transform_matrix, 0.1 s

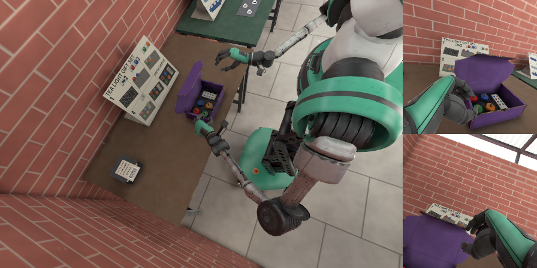R 443 -104 1062, 73 35 -59, 65 -6 76, 26, tips 15 26 124, 21 67 125, 4 67 125, -12 68 122, -27 70 109. L 427 133 951, 21 -75 -63, -97 -10 -21, 26, tips 15 -26 125, 21 -67 125, 4 -67 125, -12 -68 122, -28 -70 110. Base. Camera 162 478 1784, 28 -28 -92, -90 -42 -14
right matrix: -0.229 0.648 0.726 0.443 0.935 -0.062 0.350 -0.104 0.272 0.759 -0.591 1.062; gripper: 0.026; thumb: 0.015 0.026 0.124; index: 0.021 0.067 0.125; middle: 0.004 0.067 0.125; ring: -0.012 0.068 0.122; little: -0.027 0.070 0.109
left matrix: -0.097 -0.972 0.213 0.427 -0.657 -0.098 -0.747 0.133 0.747 -0.213 -0.629 0.951; gripper: 0.026; thumb: 0.015 -0.026 0.125; index: 0.021 -0.067 0.125; middle: 0.004 -0.067 0.125; ring: -0.012 -0.068 0.122; little: -0.028 -0.070 0.110
base: 0.000 0.000 0.000

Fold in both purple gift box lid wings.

right matrix: -0.234 0.737 0.634 0.459 0.897 -0.089 0.434 -0.128 0.376 0.670 -0.640 1.073; thumb: 0.014 0.025 0.125; little: -0.028 0.070 0.109
left matrix: -0.198 -0.950 0.241 0.437 -0.621 -0.068 -0.781 0.182 0.758 -0.305 -0.576 0.969; gripper: 0.027; thumb: 0.015 -0.025 0.125; little: -0.028 -0.069 0.110
